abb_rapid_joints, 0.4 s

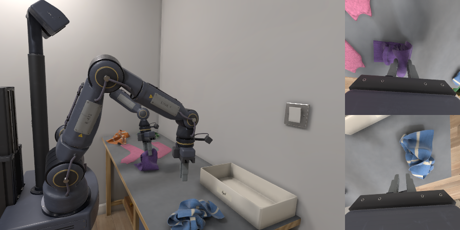R joints -3 20 -10 96 -19 63 17, 456 -295 896, 0 0 -100, -26 -96 0, 18. L joints -2 28 11 104 -18 47 40, 460 113 852, 7 -23 -97, 29 -93 24, 24. Torso joints 410. Base. Camera 94 -906 1231, 44 89 -14, 90 -44 4
T_ROB_R: MoveAbsJ [-2.7,20.1,-9.6,95.8,-18.5,63.4,17.1], vmax, fine, tool0;
T_ROB_R: g_MoveTo 17.9;
T_ROB_L: MoveAbsJ [-2.2,28.3,11.1,104.2,-17.6,46.8,40.1], vmax, fine, tool0;
T_ROB_L: g_MoveTo 24.4;
Set_torso [409.5];
Set_base [0.0,0.0,0.0];

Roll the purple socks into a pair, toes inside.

T_ROB_L: MoveAbsJ [-15.0,36.3,7.6,95.2,-27.9,59.9,55.0], vmax, fine, tool0;
